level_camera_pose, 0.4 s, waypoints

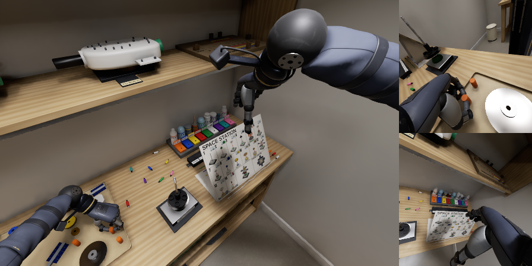R 114 248 362, 0 100 0, -3 0 100, 96, tips 15 -12 123, 21 106 124, 4 106 125, -13 107 122, -28 104 102. L -358 747 253, 2 97 -24, -100 0 -8, 4, tips 18 -32 106, 18 -60 108, 6 -43 71, -10 -40 62, -21 -40 56. Base. Head -2 41. Camera 775, 0 65 76, 100 0 0
R528562340500600500497500600096t500500500i500500500m500500500r500500500l500500500 L411687313502597476400500492004t500500500i500500500m500500500r500500500l500500500 B500500500 E500500

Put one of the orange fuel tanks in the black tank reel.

L413676321502597476400500492000t500494498i501507497m500500495r500499495l500499497
